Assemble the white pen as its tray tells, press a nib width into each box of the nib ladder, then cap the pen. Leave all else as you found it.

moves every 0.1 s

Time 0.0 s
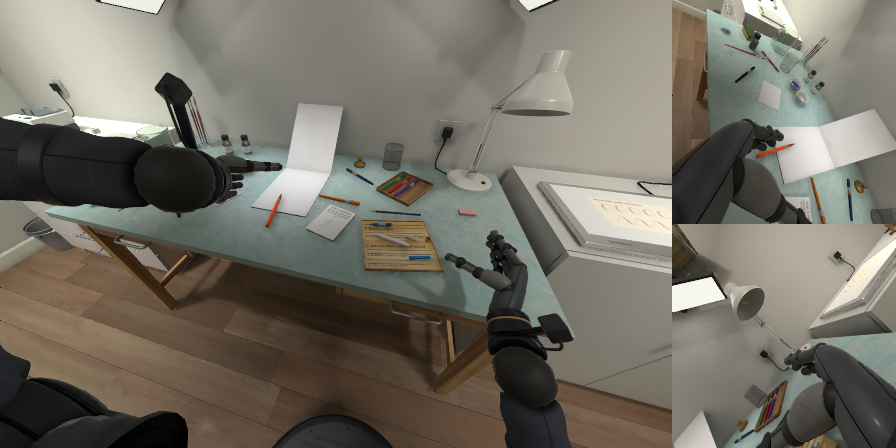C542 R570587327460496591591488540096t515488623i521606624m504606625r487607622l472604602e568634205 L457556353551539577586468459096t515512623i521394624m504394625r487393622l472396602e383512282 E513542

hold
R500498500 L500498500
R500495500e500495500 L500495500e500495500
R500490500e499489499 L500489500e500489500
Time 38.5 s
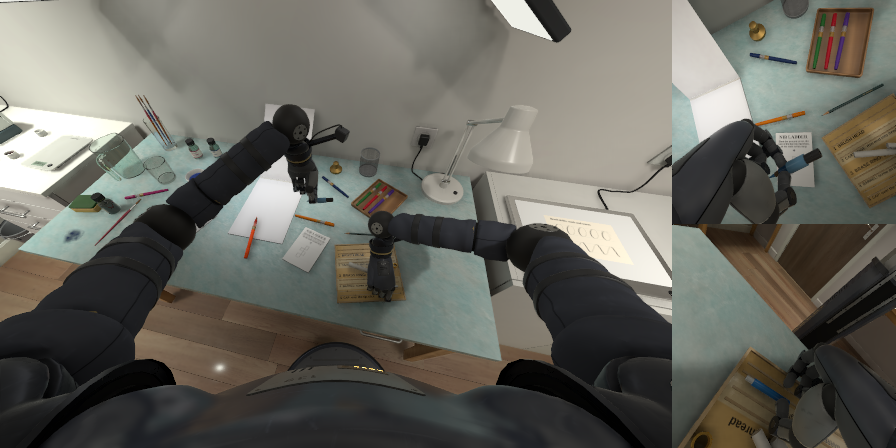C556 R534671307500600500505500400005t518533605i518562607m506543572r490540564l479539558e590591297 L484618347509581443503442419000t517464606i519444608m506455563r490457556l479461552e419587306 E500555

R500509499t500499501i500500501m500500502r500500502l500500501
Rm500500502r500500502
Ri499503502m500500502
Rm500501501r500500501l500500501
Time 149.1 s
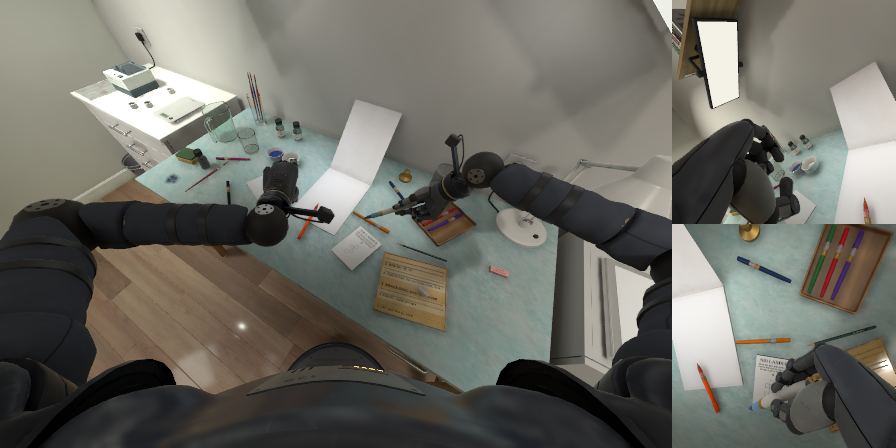C556 R544624347414551501549582529005t515536623i524556625m505557625r491540560l480537556e623570277 L472605353500582557500557418010t517471606i517435608m506457574r490459566l478461560e391573297 E500555

R537536493
R536537493499500499500
R536538493
R534535493
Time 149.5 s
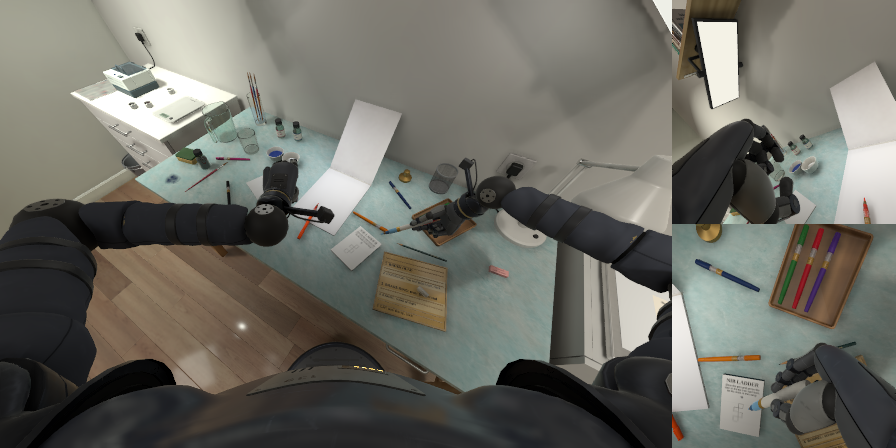C556 R560640344415552499550582527005t515536623i524556625m505557625r491540560l480537556e626572270 L472605353500582557500557418010t517471606i517435608m506457574r490459566l478461560e391573297 E500555

R521522495
hold
hold
hold
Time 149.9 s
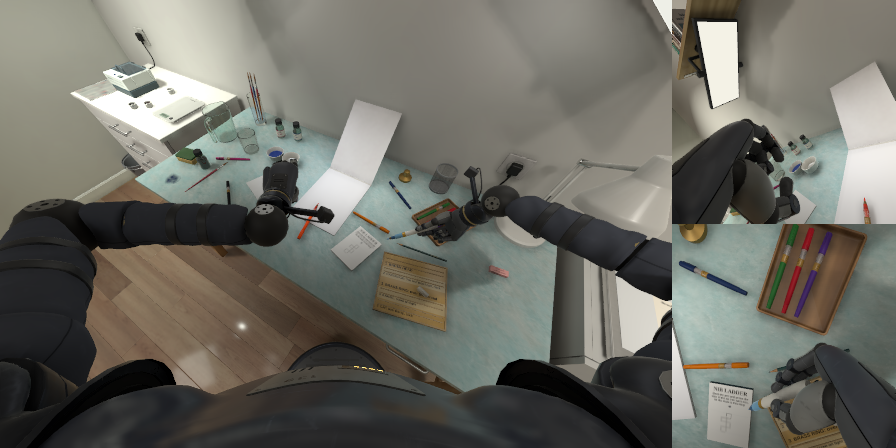C556 R564644343415552500550582527005t515536623i524556625m505557625r491540560l480537556e627573267 L472605353500582557500557418010t517471606i517435608m506457574r490459566l478461560e391573297 E500555

R499500500
hold
R499500500
hold
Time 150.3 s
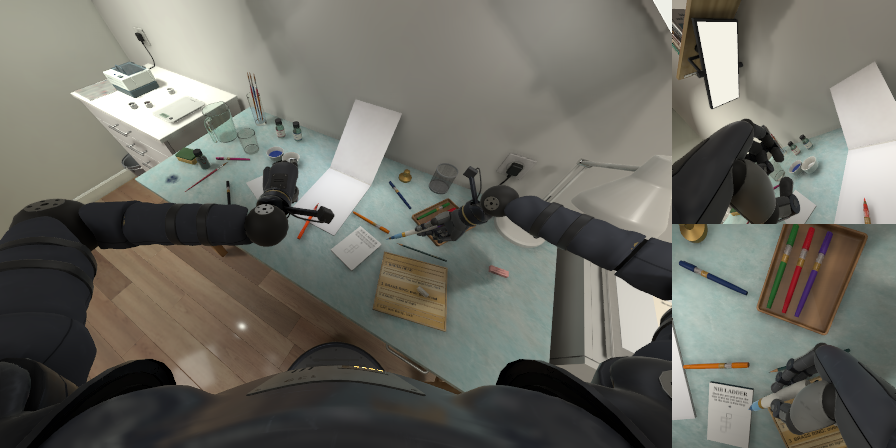C556 R563644343415553500550582527005t515536623i524556625m505557625r491540560l480537556e627573267 L472605353500582557500557418010t517471606i517435608m506457574r490459566l478461560e391573297 E500555

hold
hold
R479504498e495502509
R458509496
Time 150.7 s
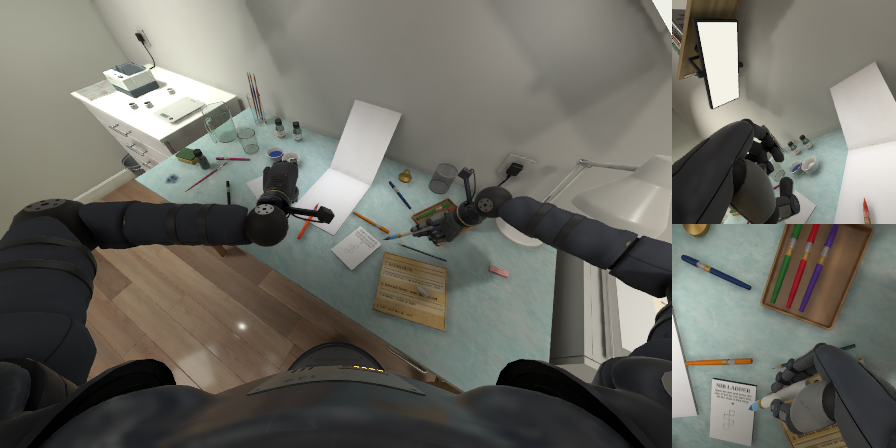C556 R560645343415552500550582527005t515536623i524556625m505557625r491540560l480537556e626573269 L472605353500582557500557418010t517471606i517435608m506457574r490459566l478461560e391573297 E500555

R449511495
R450512495
R456513495
R464514496
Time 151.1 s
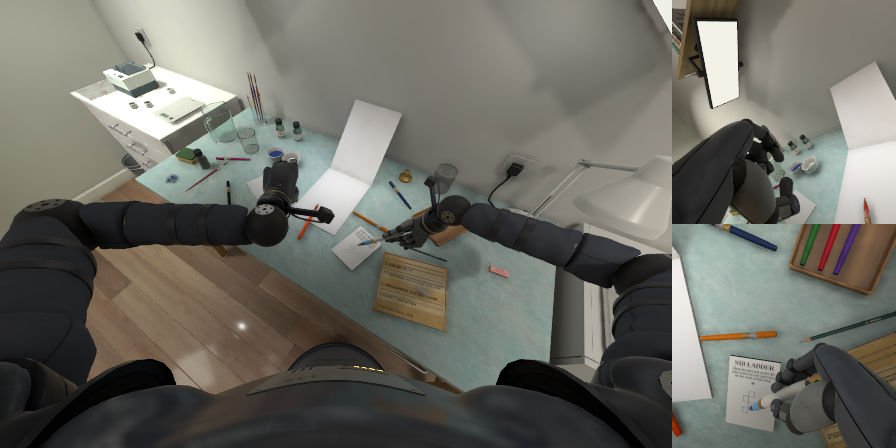C556 R538651340415553500550582527005t515536623i524556625m505557625r491540560l480537556e619580276 L472605353500582557500557418010t517471606i517435608m506457574r490459566l478461560e391573297 E500555

R472514498
R479514499
R489510499
hold
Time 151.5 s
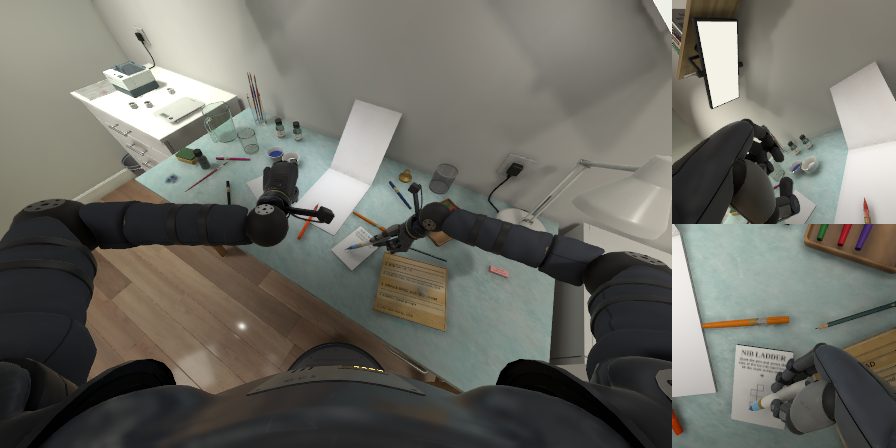C556 R530656340415553500551582527005t515536623i524556625m505557625r491540560l480537556e614586280 L472605353500582557500557418010t517471606i517435608m506457574r490459566l478461560e391573297 E500555

R500500500
hold
hold
hold
R501499500
